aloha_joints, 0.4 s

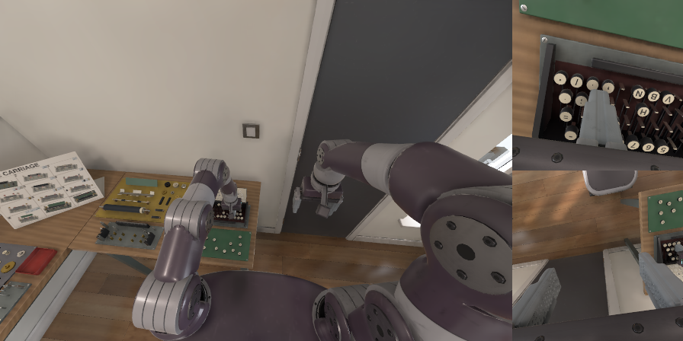R joints -11 -6 8 124 0 54 11, 320 -140 442, 0 0 -100, 0 100 0, 94. L joints -2 72 12 77 0 19 3, 495 172 48, 0 0 -100, -1 100 0, 0. Torso joints 866. Base. Camera 19 6 932, 67 6 -74, 9 -100 0
[-0.038, 1.248, 0.206, 1.351, 0.000, 0.333, 0.046, 0.00, -0.188, -0.099, 0.137, 2.158, 0.000, 0.946, 0.188, 1.00, 0.866, 0.000, 0.000, 0.000]

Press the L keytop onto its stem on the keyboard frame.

[-0.035, 1.292, 0.203, 1.314, 0.003, 0.334, 0.041, 0.00, -0.188, -0.091, 0.135, 2.148, 0.000, 0.952, 0.188, 1.00, 0.864, 0.000, 0.000, 0.000]
